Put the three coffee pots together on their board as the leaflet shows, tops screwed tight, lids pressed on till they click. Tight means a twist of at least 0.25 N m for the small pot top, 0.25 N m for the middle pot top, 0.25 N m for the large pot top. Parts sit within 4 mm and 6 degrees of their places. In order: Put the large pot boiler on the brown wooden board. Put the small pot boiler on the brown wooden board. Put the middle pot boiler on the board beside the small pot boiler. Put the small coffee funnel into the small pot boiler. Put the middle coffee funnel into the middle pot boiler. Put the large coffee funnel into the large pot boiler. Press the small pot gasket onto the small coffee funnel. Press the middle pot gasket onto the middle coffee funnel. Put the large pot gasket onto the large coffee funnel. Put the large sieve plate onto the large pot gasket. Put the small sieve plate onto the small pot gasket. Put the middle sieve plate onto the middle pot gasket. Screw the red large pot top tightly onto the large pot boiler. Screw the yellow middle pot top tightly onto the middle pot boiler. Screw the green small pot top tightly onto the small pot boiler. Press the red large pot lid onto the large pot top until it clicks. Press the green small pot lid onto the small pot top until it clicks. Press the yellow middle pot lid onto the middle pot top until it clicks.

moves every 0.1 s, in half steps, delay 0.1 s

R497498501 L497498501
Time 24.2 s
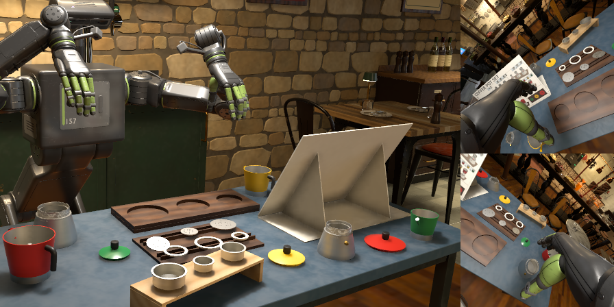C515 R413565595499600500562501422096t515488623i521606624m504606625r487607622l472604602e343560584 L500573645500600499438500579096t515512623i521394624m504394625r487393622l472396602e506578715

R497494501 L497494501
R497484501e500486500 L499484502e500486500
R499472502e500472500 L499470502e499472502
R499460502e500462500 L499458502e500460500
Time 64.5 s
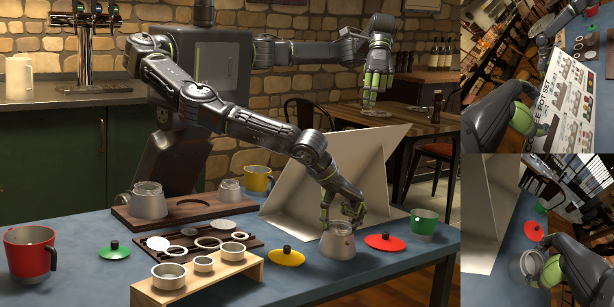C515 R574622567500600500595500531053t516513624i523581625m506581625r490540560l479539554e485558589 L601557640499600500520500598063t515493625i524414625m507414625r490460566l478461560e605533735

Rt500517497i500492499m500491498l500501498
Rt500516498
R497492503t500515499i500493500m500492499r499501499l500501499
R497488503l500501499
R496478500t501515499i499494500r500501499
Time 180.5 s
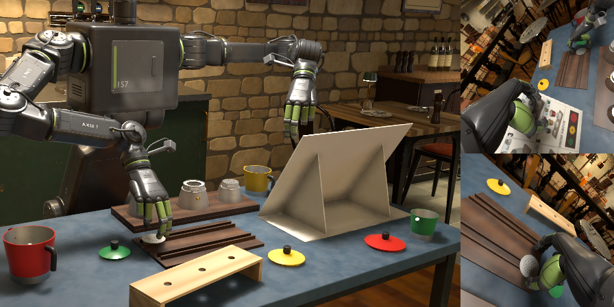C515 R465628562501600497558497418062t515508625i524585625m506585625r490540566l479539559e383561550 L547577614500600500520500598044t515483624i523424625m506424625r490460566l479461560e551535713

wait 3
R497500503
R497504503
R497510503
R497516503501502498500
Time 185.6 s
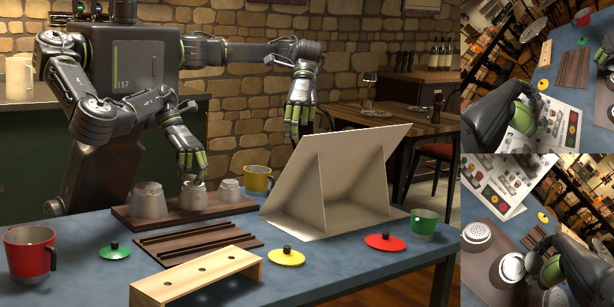C515 R482612619502600498574497432050t515513625i524579626m506579626r490541564l479539557e431568567 L547577614500600500520500598044t516483624i523424625m506424625r490460566l479461560e551535713

R507510531
R502508512
hold
hold
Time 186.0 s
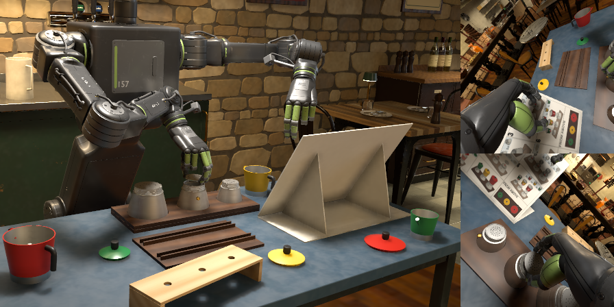C515 R484614623502600498575497434050t515513625i524579626m506579626r490541564l479539557e434569570 L547577614500600500520500598044t515483624i523424625m506424625r490460566l479461560e551534712

hold
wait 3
R496500500
R496500500499500497500
R495500502498500495500
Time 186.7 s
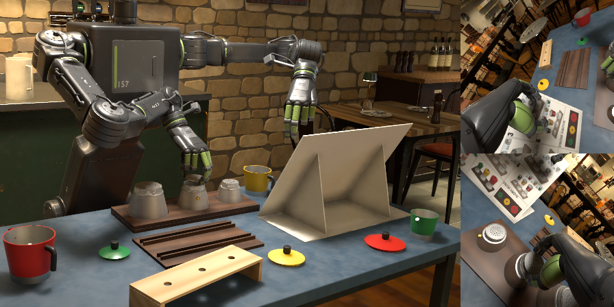C515 R484614623502600498575497434050t515513625i524579626m506579626r490541564l479539557e434570570 L547577614500600500520500598044t515483624i523424625m506424625r490460566l479461560e551534712

R495502502498500495500
R497504503
R497504501499500497500
hold
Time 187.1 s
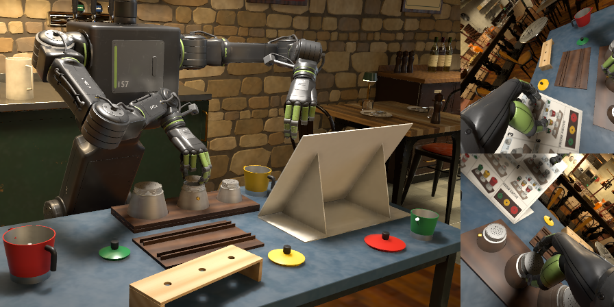C515 R484615623505600496575494434050t515513625i524579626m506579626r490541564l479539557e434570571 L547577614500600500520500598044t516483624i523424625m506424625r490460566l479461560e551534712

R496502500t499502500m500499500
R497500501500502500500t500501500
Rt500499500i500501500m500501500
Rt500497500i500504500m500503500
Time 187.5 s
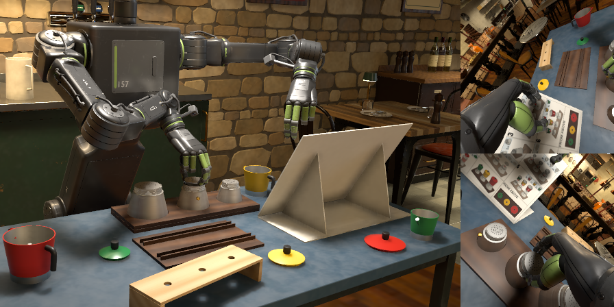C515 R483616623506600496574493434051t515513625i524579626m506579626r490541564l479539557e434571571 L547577614500600500520500598044t516483624i523424625m506424625r490460566l479461560e551534712

R496496500t500495500i500506500m500506500
Rt500493500i500507500m500507500r500500501l500500501
R498494499t500496500r500500502
Rl500500502
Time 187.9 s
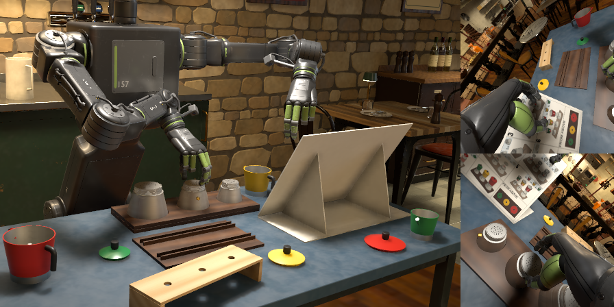C515 R483616623505600496574493433061t515508625i524584626m506584626r490541564l478539558e434571571 L547577614500600500520500598044t515483624i523424625m506424625r490460566l479461560e551534712

hold
Rt500501500
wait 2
Rt500495500i500507498m500503499r500500501
Rt499480498i499522494m500514497r500500513l501499506
Rt499467491i498535487m499528492r497524542l500506528
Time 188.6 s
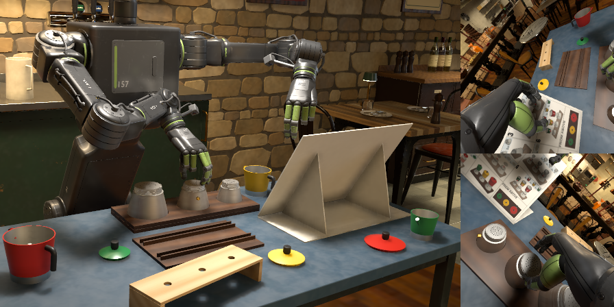C515 R484615623505600496574493433069t515505625i524590625m506588625r490540566l478539560e434571571 L547577614500600500520500598044t516483624i523424625m506424625r490460566l479461560e551534712

Rt500466485i497533484m498537485r495564546l495539545
Rt499475484i498521488m498527487r495588524l489578525
Rt500487490i499511493r500569499l491580496
Rt501495495i500505497m499507495
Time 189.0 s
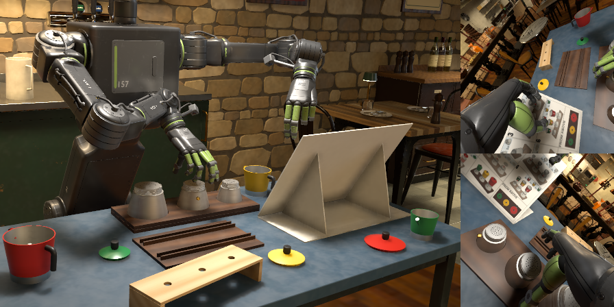C515 R484615623505600496574493433096t514470612i521625610m505623613r485595616l476574605e434571571 L547577614500600500520500598044t515483624i523424625m506424625r490460566l479461560e551534712

Rt501498497r502510494l500515488
R496498499t501499498m500503498l500504495
R495494491501498498500
R493486480501492498500
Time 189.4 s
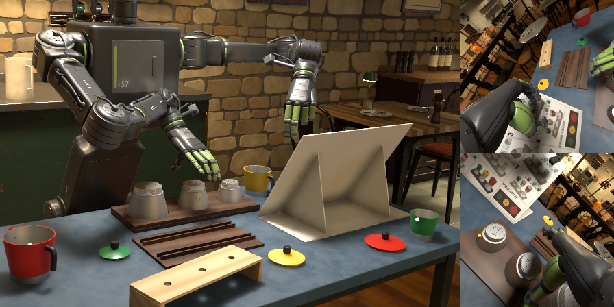C515 R483615623506600496574493434096t515464606i521630607m504630608r487630605l469624585e433570570 L547577614500600500520500598044t515483624i523424625m506424625r490460566l479461560e551534712

R489474457500484500500
R486464432499474502500t500504504i500493506m500494505r500495505l502496505
R481456407501464503500t500512510i500487510m500488510r500488510l503491510e392420413
R474452391501458503500i500486510r500488510l503491510e358410414
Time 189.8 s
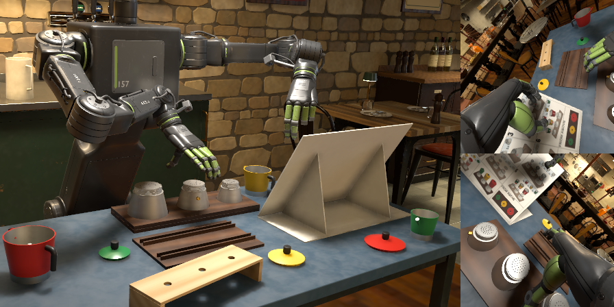C515 R482610614506600497582493443096t515464607i521629608m504629609r487630605l469624584e425564561 L547577614500600500520500598044t515483624i523424625m506424625r490460566l479461560e551534712

R470458385501456503500t500509507m500489508r500488508l501490509e337418434
R464468385501456503500t500506504i500495504m500495504r500494504l500495504e338432464
R460480383502454501500i500497502m500496503r500496502l500496503e344436486
R455490386500456500500t500502502i500501500m500499500
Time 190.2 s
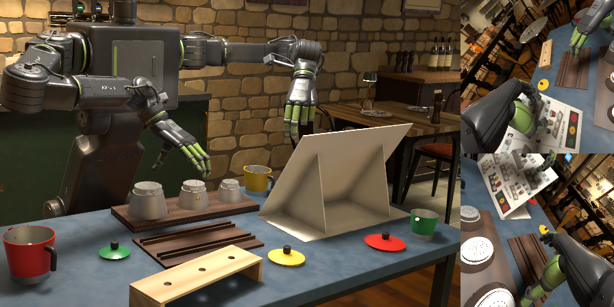C515 R475602586504600499597496476096t515478618i521615619m504616620r487615617l472612596e384542547 L546577614500600500520500598044t516483624i523424625m506424625r490460566l479461560e551535713

R457496397500460500500t500497498i500497501m500497501
R460498409500466500500t500496497i500499500m500499500e437462514
R463498414499468502500t500502500i500499500m500501500e453472511
R457498419499468502500i500499501m500501500
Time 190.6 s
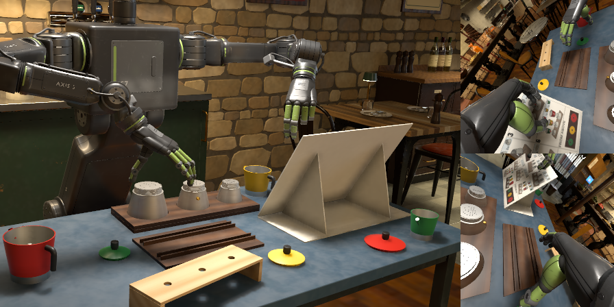C515 R466601564504600501600496505096t515476616i521613620m504613621r487614617l472611597e367535549 L546577614500600500520500598044t515483624i523424625m506424625r490460566l479461560e551535713

R453498423499466502500t500500501i500501500
R440498423499462502500t500501500e465532512 Le501498498
R421498422499458502500t500503501i500499500m500498501
R407500420499456502500t500502501i500499500m500499500
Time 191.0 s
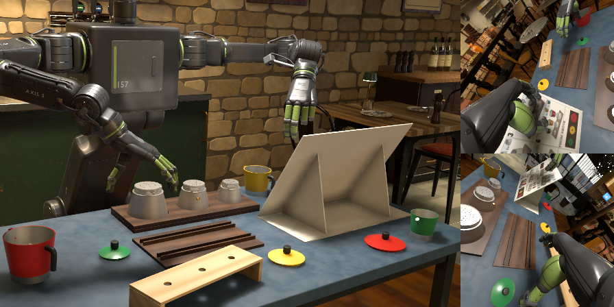C515 R456601549502600501596497527096t515478618i521613620m504614621r487614617l472611597e360538551 L547577614500600500520500598044t516483624i523424625m506424625r490460566l479461560e551534713

R401498423499454502500
R399504428499452502500i500501500
R397510434499454502500
R395518444499454504500e505500498
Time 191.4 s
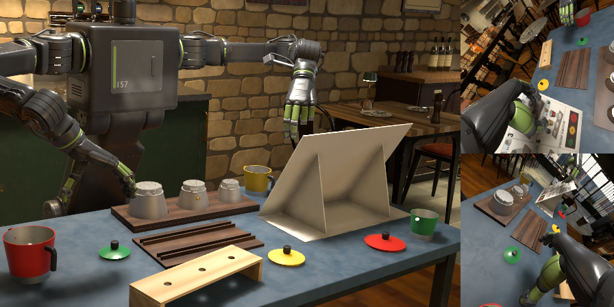C515 R435601532502600501582498557096t515480619i521613620m504613621r487614617l472611597e355541554 L546577614500600500520500598044t515483624i523424625m506424625r490460566l479461560e551534713

R394526452497456503500
R408530462497462503500
R427532473499470504500
R452528485499480504500
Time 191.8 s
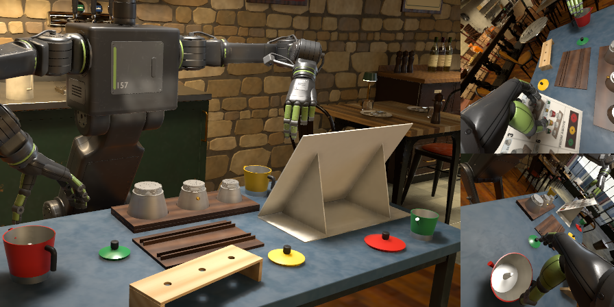C515 R411607520501600500558499581096t515480619i521613620m504613621r487614617l472611597e355543553 L546577614500600500520500598044t515483624i523424625m506424625r490460566l479461560e551535713

R478520496499488502500
R492510499
hold
hold
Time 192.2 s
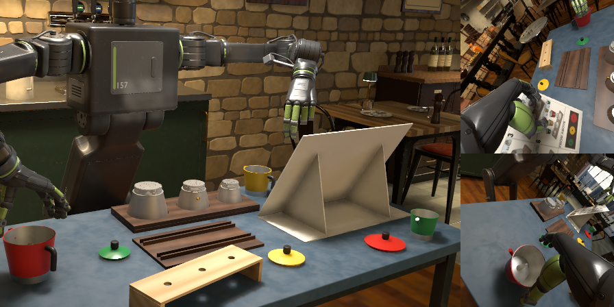C515 R407611518501600501552499585096t515480619i521613620m504613621r487614617l472611597e356544553 L546577614500600500520500598044t515483624i523424625m506424625r490460566l479461560e551535713

hold
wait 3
R501498503
R502498505
hold
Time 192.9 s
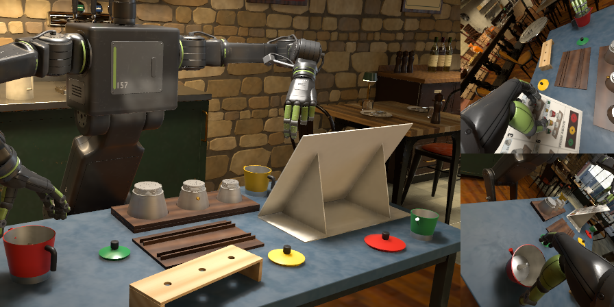C515 R407611518500600500552499585096t515480619i521613620m504613621r487614617l472611597e356544553 L546577614500600500520500598044t515483624i523424625m506424625r490460566l479461560e551535713

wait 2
R499500502
R500504504499500502500
R502512505
R502520505
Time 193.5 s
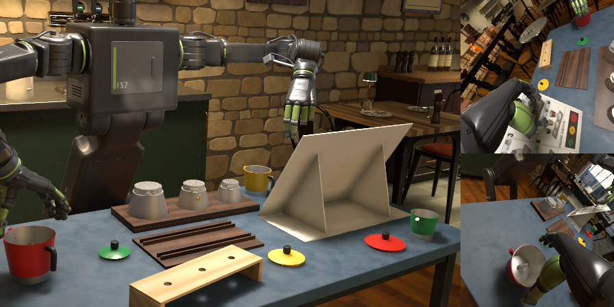C515 R407612518500600500552500585096t515480619i521613620m504613621r487614617l472611597e356545553 L546577614500600500520500598044t516483624i523424625m506424625r490460566l479461560e551535713

R500524504
R499524502
R499518502
R499510502t500505503i500494504m500495504r500496503l500494505
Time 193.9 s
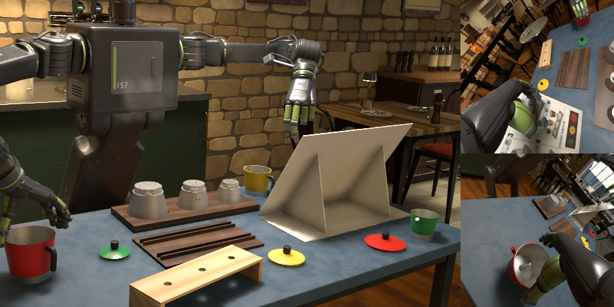C515 R407618519500600500552500585096t515480619i521613620m504613621r487614617l472611597e358547553 L546577614500600500520500598044t515483624i523424625m506424625r490460566l479461560e551535713

R499504502498502499500t500512505i500488505m500489504r500489505l500489507
Rt500513505i500486505m500489504r500489504
R499496504500504500500t500513503i500485503m500488502r500489502l500492505
R497498501t500499500i499500500m500488501r500488500
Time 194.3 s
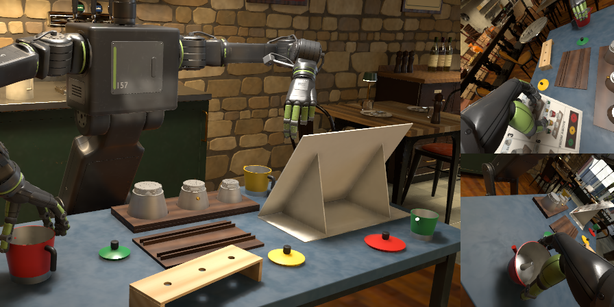C515 R407619519500600500553500585096t515486622i521605625m504603625r487604621l472601604e357547553 L546577614500600500520500598044t515483624i523424625m506424625r490460566l479461560e551535713

Rt501507502i500497501m500499500r500496500
Rt500508502i500497501r500499500
R499498502t500513504i500492503m500501500r501500500l501499501
Rt500513503i499489502m500496500r500497500l501497501
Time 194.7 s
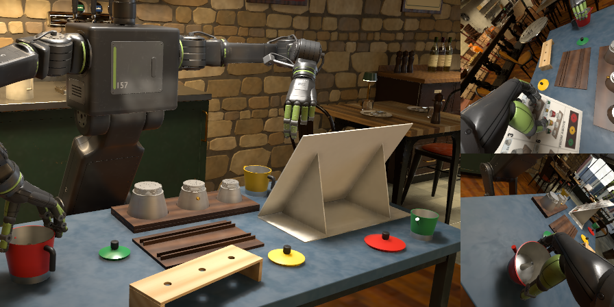C515 R407619519500600500554500584096t515488623i521605624m504600625r487597622l472598606e357547553 L546577614500600500520500598044t515483624i523424625m506424625r490460566l479461560e551535713

Rt500514503m500495500
R499494502t500513503m500496500
R501486503t500514504m500498500
R513470510498496499500t500516504i500491502
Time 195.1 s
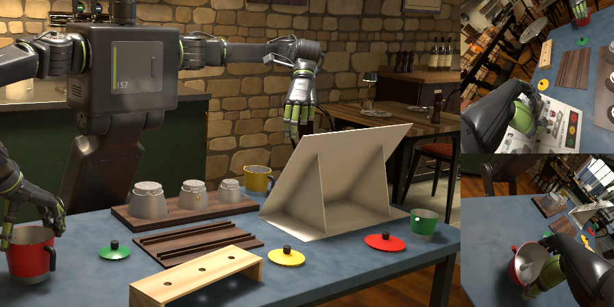C515 R407619519500600500554500584096t515487622i521603625m504598625r487595621l473592608e357547553 L546577614500600500520500598044t515483624i523424625m506424625r490460566l479461560e551535713

R531454519498490499500t501518505i500493501e506482496
R556438533500484500500e519476490
R577430545500478500500t501520505e534476483
R589430552500474500500
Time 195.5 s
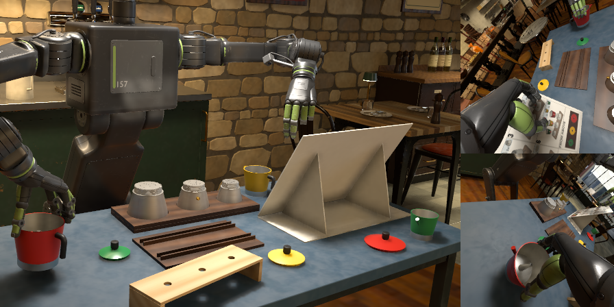C515 R414610522500600500548500588096t515485622i521602625m504597625r487595621l474592608e358544552 L546577614500600500520500598044t516483624i523424625m506424625r490460566l479461560e551534713

R597428555500472500500
R587436551500474500500t501520505i499491502m500498500
R575444544500478500500
R551460533500484500500t501522505i499489502m500497500e547482489
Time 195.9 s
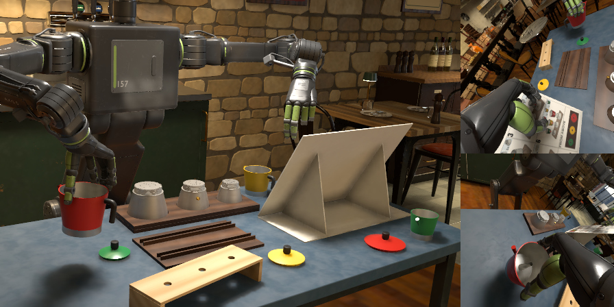C515 R436594534500600499528501596096t515486622i521603625m504598625r487595621l474592608e372539548 L547577614500600500520500598044t515483624i523424625m506424625r490460566l479461560e551534713

R531474521500490500500
R512486509t501524505
hold
R497498501501500498500t501526505i500487502m500496500
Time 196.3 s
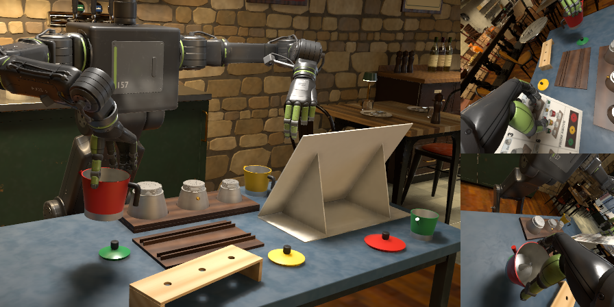C515 R442590538499600499522501598096t515487623i521603625m504598625r487595621l473592608e376537547 L546577614500600500520500598044t515483624i523424625m506424625r490460566l479461560e551535713

hold
Rt500528505i499486502m500495500 B499500500
B493502500
R497496503t501530505i499485503m501494501 B481505500
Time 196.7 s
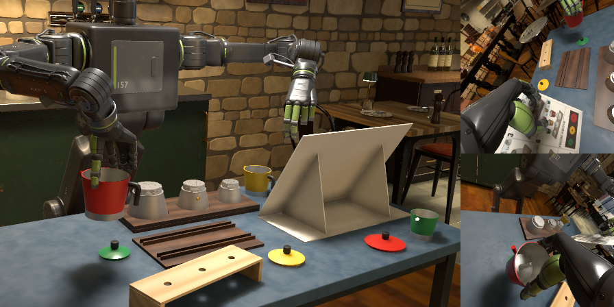C515 R442590538500600500521500598096t515487623i521603625m504598625r487595621l473592608e375537547 L546577614500600500520500598044t516483624i523424625m506424625r490460566l479461560e551535713

Rt501532505i499484503 B467508500
B455511500
Rt502534505i499483503m500493500 B447514500
B443515500
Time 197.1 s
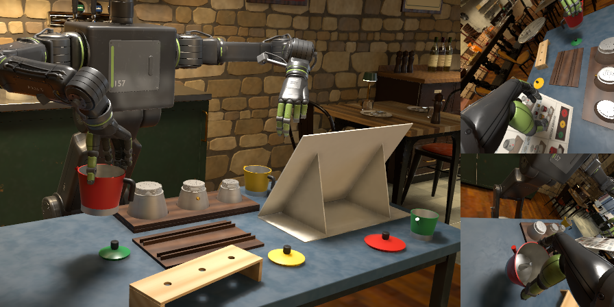C515 R436590549500600500522500598096t514487623i521603625m504598626r487595621l473592608e368537560 L541577625500600501520499598044t516483624i523424625m506424625r490460566l479461560e545534726

Rt502536505i499482503m500492500 B442515500
Rt502538505i499481503 B444514500
B451512500
B461510500
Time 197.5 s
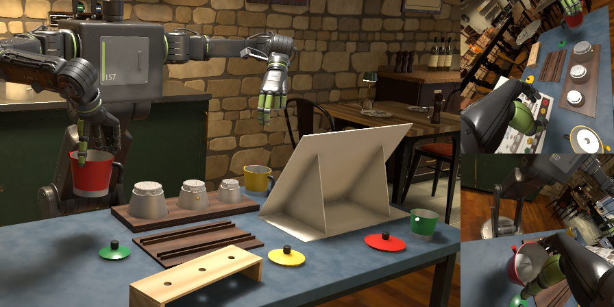C515 R425590577500600500521500598096t515488623i521603625m504598626r487595621l473592608e357537588 L529577653500600500520500598044t516483624i523424625m506424625r490460566l479461560e532535753

B472507500
B485504500
hold
hold
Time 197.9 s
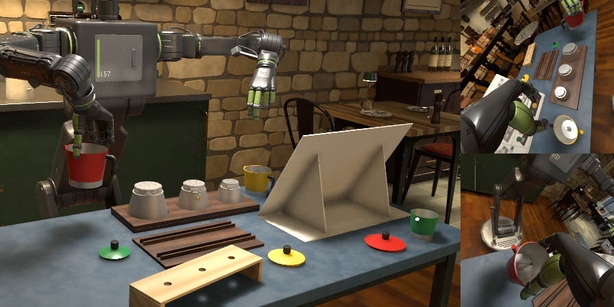C515 R420590587500600499521501598096t515488623i521603625m504598626r487595621l473592608e354537595 L524577663500600500520500598044t516483624i523424625m506424625r490460566l479461560e529535760

hold
hold
hold
hold
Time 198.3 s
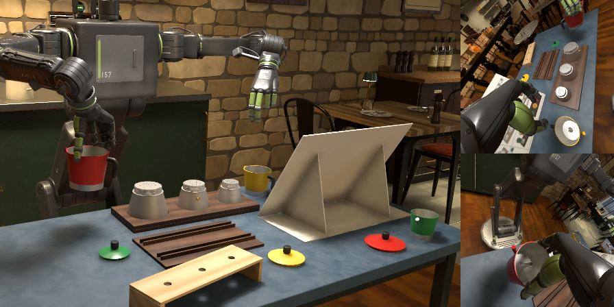C515 R421591585500600500521500598096t515488623i521603625m504598626r487595621l473592608e354537595 L525577661500600501520499598044t516483624i523424625m506424625r490460566l479461560e529535760

R499496504500500500500
hold
hold
R501498503
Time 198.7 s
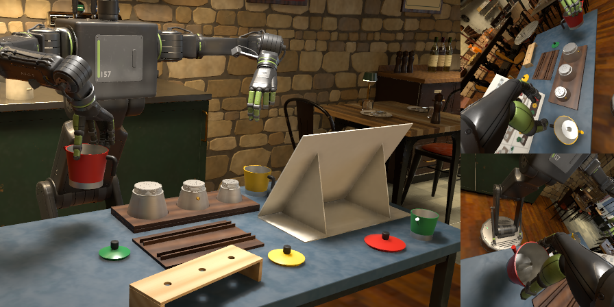C515 R421590586500600500521500598096t515488623i521603625m504598626r487595621l473593608e354537595 L525577662500600500520500598044t516483624i523424625m506424625r490460566l479461560e529535761

R507496509500496500500
R519494516500494500500
R542496525500488500500
R563498536500480500500
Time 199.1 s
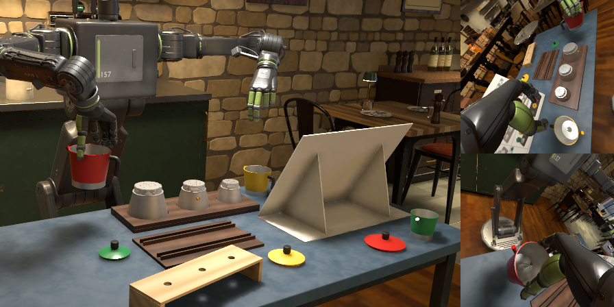C515 R423590587500600500519500598096t515488623i521603625m504598626r487595621l473593608e356537595 L525577662500600500520500598044t516483624i523424625m506424625r490460566l479461560e529535761

R581498545500476500500
R588496550498474499500e595496503
R587498551498474499500e601496510
R581498547501474498500e601500516
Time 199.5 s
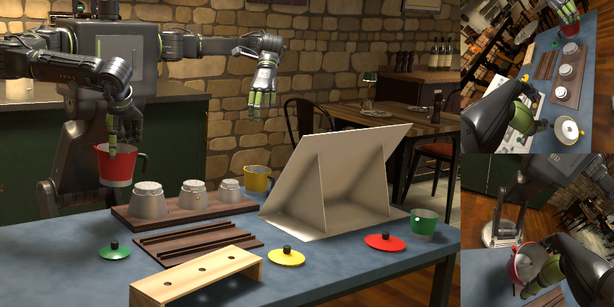C515 R442590597500600500499500600096t515488623i521603625m504598626r487595621l473593608e379538595 L525577662500600500520500598044t516483624i523424625m506424625r490460566l479461560e529534761

R563504537501480498500e579504518
R542508525498486499500
R518508514
R504506506
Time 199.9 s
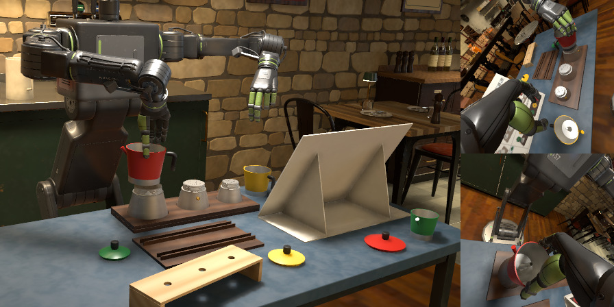C515 R454592604500600500487500599096t515488623i521603625m504598626r487595621l473593608e390538598 L525577662500600500520500598044t516483624i523424625m506424625r490460566l479461560e529535761

R497502501501500498500
hold
hold
R497498501
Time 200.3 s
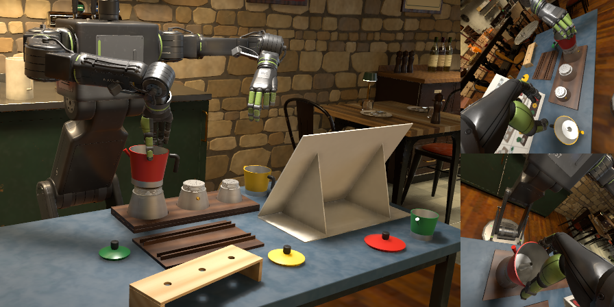C515 R455593604500600500486500599096t515488623i521603625m504598626r487595621l473594608e391539598 L525577662500600500520500598044t516483624i523424625m506424625r490460566l479461560e529535761

hold
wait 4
R494496500
Rt501537505i499481503
hold
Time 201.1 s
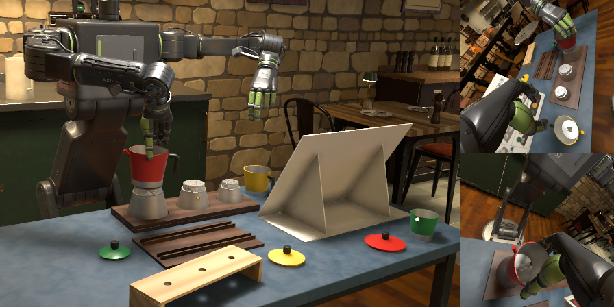C515 R455593604500600500486500599096t515488623i521603625m504598626r487595621l473594608e391539598 L525577662500600500520500598044t516483624i523424625m506424625r490460566l479461560e529535761

hold
R497494501
R497488501
R496482500
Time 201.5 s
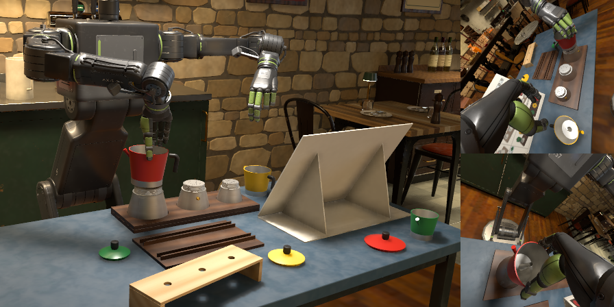C515 R455593604500600500486500599096t515488623i521603625m504598626r487595621l473594608e391539598 L525577662500600500520500598044t516483624i523424625m506424625r490460566l479461560e529535761

R496478500
R497480501
R497484501
hold
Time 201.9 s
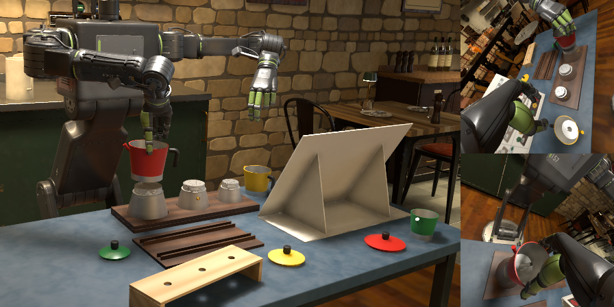C515 R455589604500600500486500599096t515488623i521603625m504598626r487595621l473594608e391538598 L525577662500600500520500598044t516483624i523424625m506424625r490460566l479461560e529535761

hold
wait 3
R497502501
R497508503501500498500
R497516503501500496500
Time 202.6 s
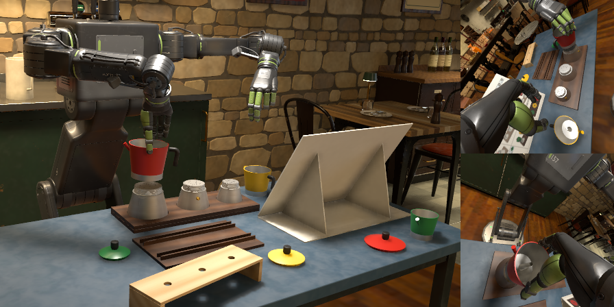C515 R455589604500600500486500599096t515488623i521603625m504598626r487595621l473594608e391538598 L525577662500600500520500598044t516483624i523424625m506424625r490460566l479461560e529535761

R497522503502500494500
R497522503
R497516503
R497512501e504498501
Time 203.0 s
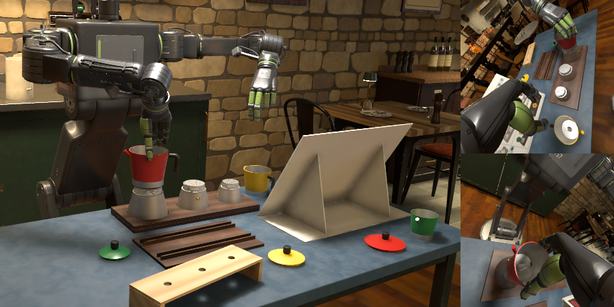C515 R455594605503600501486499599096t515488623i521603625m504598626r487595621l473594608e390541598 L525577662500600500520500598044t516483624i523424625m506424625r490460566l479461560e529535761

R497510501e506500502
R496504500
R497504501501502498500
R497504501501516498500
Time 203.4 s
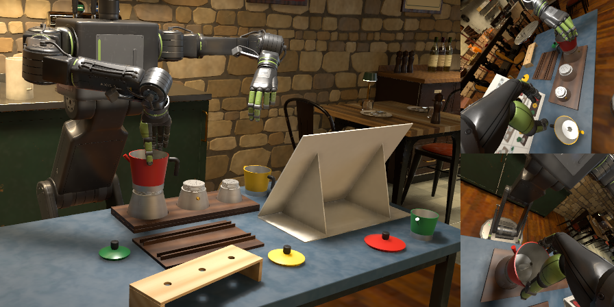C515 R455596605503600501486499599096t515488623i521603625m504598626r487595621l473594608e390541598 L525577662500600500520500598044t516483624i523424625m506424625r490460566l479461560e529534761

R497504501498534499500
R497504501500562500500
R499504502500588500500e420500484
R500504500500602500500
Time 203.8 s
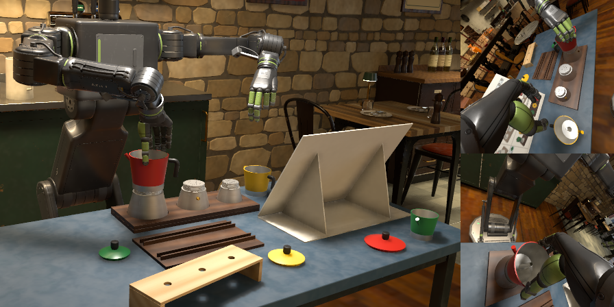C515 R455596605504600500521499598096t515488623i522603625m504598626r487595621l473594608e378541595 L525577662500600500520500598044t516483624i523424625m506424625r490460566l479461560e529534761

R500504500500606500500e410488493
R500504500499602497500e424468496
R500504500499594497500e450434502
R500504500500582500500e476418506
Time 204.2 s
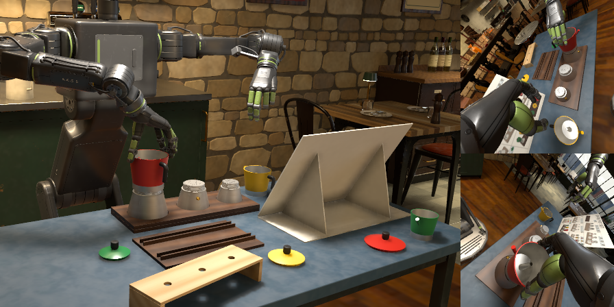C515 R456596604503600497577500564096t515488623i521603625m504597626r487595621l473594608e364538594 L525577662500600500520500598044t516483624i523424625m506424625r490460566l479461560e529534761

R500504500500566500500e494424509
R499504502500558500500
R497504501500556500500e506464507
R497506501500556500500t501538505i498482503m501492500
